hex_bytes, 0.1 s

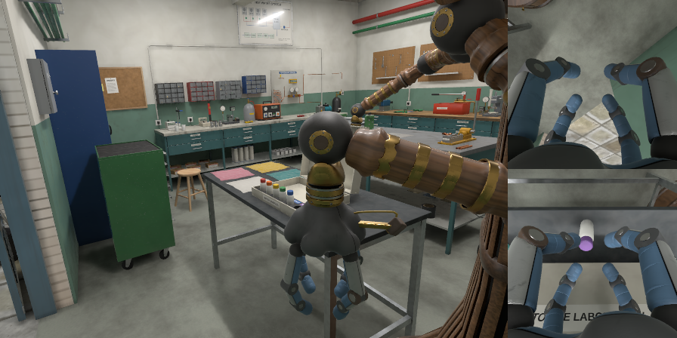R 545 427 1721, -15 98 -10, -26 -13 -96, 55, tips 0 -37 179, 38 0 179, 0 38 178, -38 0 179. L 105 360 459, 0 100 0, 48 0 -88, 56, tips 0 37 179, 38 0 179, 0 -38 179, -38 0 179. Base. Camera 590, -1 26 97, 100 5 0

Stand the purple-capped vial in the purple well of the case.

7B6806870800800800B77800800800800800800800800800800800800800800800800800800B6B800800800800800800800800800800800800800800800
